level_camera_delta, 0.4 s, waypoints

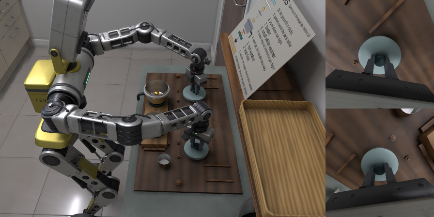R 148 980 773, 0 100 0, -86 0 52, 26. L 167 979 1129, 0 100 0, 56 0 -83, 26. Base. Camera 1880, 0 70 71, 100 -1 0

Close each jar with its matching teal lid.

R462423519500461500490 L458414484500500500490 B500500500
